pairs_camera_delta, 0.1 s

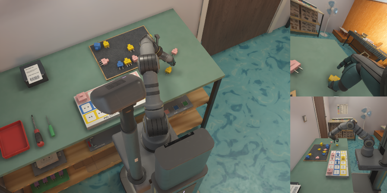R 136 -193 1701, 17 29 94, 84 45 -29, 27, tips 12 12 104, 13 67 106, 5 36 60. Base. Camera 1415, -3 -52 -85

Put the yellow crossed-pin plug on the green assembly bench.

position x=-57 y=-29 z=-3 rotation rx=+4.1 ry=-5.1 rz=-10.7 grip=+1 thumb thumb_x=+1 thumb_y=-1 thumb_z=+0 index index_x=+0 index_y=+0 index_z=+0 middle middle_x=+0 middle_y=+0 middle_z=+1 | base forward=+0 left=+0 turn_left=+0.0
